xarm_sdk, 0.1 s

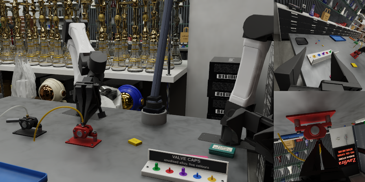R 288 -114 73, 84 29 -46, -33 94 0, 7. L 266 352 127, 86 -49 -13, -47 -87 15, 75. Camera 918 412 363, -86 -46 -23, -47 88 0
right.set_servo_cartesian([288.2, -113.7, 72.8, -179.4, 62.9, -160.3])
right.set_gripper_position(75)
left.set_servo_cartesian([265.7, 352.2, 126.8, 129.4, -78.5, 21.5])
left.set_gripper_position(850)

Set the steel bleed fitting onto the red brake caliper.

right.set_servo_cartesian([288.2, -113.5, 72.8, -179.4, 62.9, -160.3])
right.set_gripper_position(0)
left.set_servo_cartesian([265.7, 352.0, 126.9, 129.5, -78.6, 21.3])
